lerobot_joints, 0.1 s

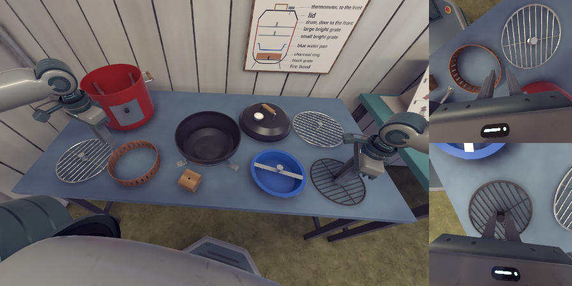R joints 92 59 -109 115 -97 74 -23, 522 -339 21, 0 0 -100, 99 -17 0, 21. L joints 127 93 -129 127 87 -89 25, 384 502 99, 0 0 -100, 18 98 0, 30. Torso joints 585. Camera 126 22 583, 59 17 -79, 28 -96 0
{"right_j1.pos": 91.7, "right_j2.pos": 59.4, "right_j3.pos": -108.7, "right_j4.pos": 115.4, "right_j5.pos": -96.8, "right_j6.pos": 73.8, "right_j7.pos": -23.4, "right_grip.pos": 17, "left_j1.pos": 126.9, "left_j2.pos": 92.6, "left_j3.pos": -129.4, "left_j4.pos": 127.3, "left_j5.pos": 86.9, "left_j6.pos": -88.9, "left_j7.pos": 25.1, "left_grip.pos": 24, "t1.pos": 584.6}

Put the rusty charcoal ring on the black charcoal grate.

{"right_j1.pos": 92.5, "right_j2.pos": 59.6, "right_j3.pos": -108.3, "right_j4.pos": 115.7, "right_j5.pos": -96.0, "right_j6.pos": 74.6, "right_j7.pos": -23.5, "right_grip.pos": 0, "left_j1.pos": 126.9, "left_j2.pos": 92.6, "left_j3.pos": -129.4, "left_j4.pos": 127.3, "left_j5.pos": 86.9, "left_j6.pos": -88.9, "left_j7.pos": 25.1, "left_grip.pos": 24, "t1.pos": 584.7}
